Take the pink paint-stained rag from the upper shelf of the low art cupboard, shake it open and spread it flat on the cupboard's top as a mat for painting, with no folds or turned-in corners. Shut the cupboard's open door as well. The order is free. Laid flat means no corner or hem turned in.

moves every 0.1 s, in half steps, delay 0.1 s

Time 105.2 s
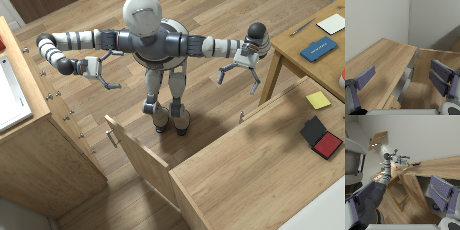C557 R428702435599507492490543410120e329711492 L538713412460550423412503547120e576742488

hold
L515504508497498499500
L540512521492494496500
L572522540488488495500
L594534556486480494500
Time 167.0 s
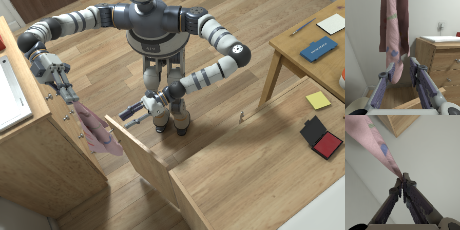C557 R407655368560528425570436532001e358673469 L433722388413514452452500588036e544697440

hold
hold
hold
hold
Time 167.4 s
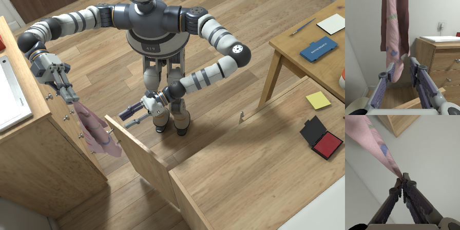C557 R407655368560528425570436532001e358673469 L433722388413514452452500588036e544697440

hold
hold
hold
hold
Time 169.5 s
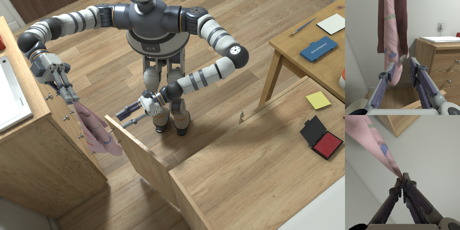C557 R407655368560528425570436532001e358673469 L427722388413513452452500588036e539697437

L445496493
L453496490
L460498488
L465500484
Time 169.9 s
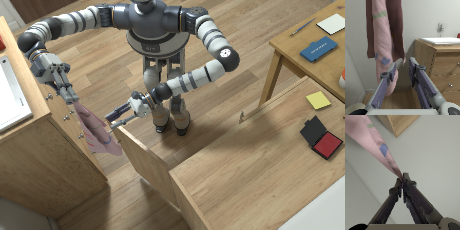C557 R407655368560528425570436532001e358673469 L419721387413513452452500588031e532696434

L472500484
L477500488
L487500494
hold
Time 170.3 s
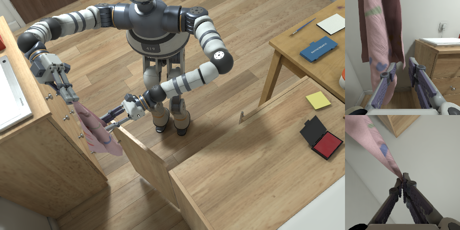C557 R407655368560528425570436532001e358673469 L413721384413513452452500588031e525697432

hold
L500500500500500500469
hold
hold
hold
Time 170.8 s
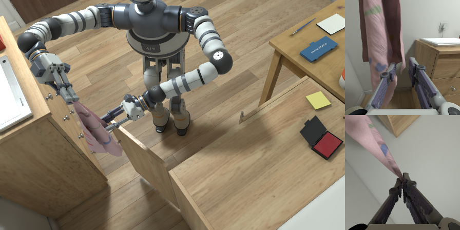C557 R407655368560528425570436532001e358673469 L413721384413513452452500588031e525697432

hold
hold
hold
hold
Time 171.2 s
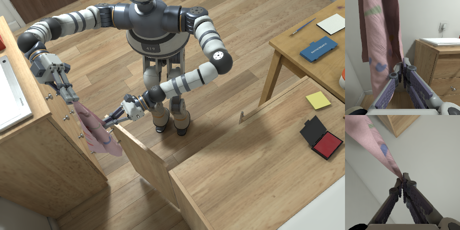C557 R407655368560528425570436532001e358673469 L413721384413513452452500588001e525697432

hold
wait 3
R507502502501500497500 L511498503501498497500
R514506504504502494500 L525496505503494495500
R521508506506506492500 L551492509503486491500
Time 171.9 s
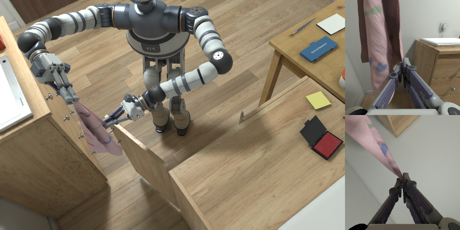C557 R407656368560528425569435532001e358673469 L414721384413514452451500587001e526696432

R526510508510510491500 L573490510506480486500e535414531
R535512512513512487500 L597486515508474480500
R543516516513512483500 L612484516510468478500
R552520517515514481500 L621482516509466476500
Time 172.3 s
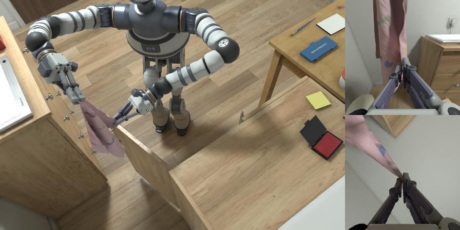C557 R412658370558529423567430524001e357672470 L426720386420521443442502582001e532683437

R557522519518516477500 L621484516509466476500
R559524521520518477500 L621484517511466475500
R561524520522520476500 L624484519511464475500
R561524520520520477500 L623482517511464475500e531438582
